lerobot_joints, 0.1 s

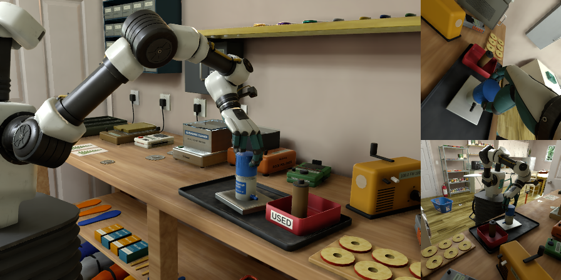R joints -18 144 82 -70 84 -66, 456 -474 1034, 0 0 -100, -36 -93 0, 50, tips 15 15 124, 24 80 125, 6 80 125, -10 43 56, -22 41 51. Torso joints 229. Base. Camera -410 -965 1307, 80 56 -22, 58 -82 1
{"j1.pos": -17.8, "j2.pos": 144.1, "j3.pos": 81.6, "j4.pos": -69.5, "j5.pos": 83.8, "j6.pos": -65.8, "grip.pos": 52, "thumb_x.pos": 15.0, "thumb_y.pos": 14.8, "thumb_z.pos": 124.4, "index_x.pos": 24.0, "index_y.pos": 80.4, "index_z.pos": 125.4, "middle_x.pos": 6.3, "middle_y.pos": 79.7, "middle_z.pos": 125.2, "ring_x.pos": -10.4, "ring_y.pos": 43.1, "ring_z.pos": 56.1, "little_x.pos": -21.8, "little_y.pos": 41.5, "little_z.pos": 51.0, "t1.pos": 229.3, "forward.pos": 0.0, "left.pos": 0.0, "turn_left.pos": 0.0}

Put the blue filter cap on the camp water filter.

{"j1.pos": -27.0, "j2.pos": 146.2, "j3.pos": 68.3, "j4.pos": -57.7, "j5.pos": 96.2, "j6.pos": -51.2, "grip.pos": 37, "thumb_x.pos": 15.8, "thumb_y.pos": 38.4, "thumb_z.pos": 119.9, "index_x.pos": 22.1, "index_y.pos": 67.2, "index_z.pos": 123.5, "middle_x.pos": 6.5, "middle_y.pos": 67.7, "middle_z.pos": 123.0, "ring_x.pos": -10.6, "ring_y.pos": 43.4, "ring_z.pos": 56.0, "little_x.pos": -21.3, "little_y.pos": 41.1, "little_z.pos": 51.5, "t1.pos": 229.3, "forward.pos": 0.1, "left.pos": 0.1, "turn_left.pos": 0.0}
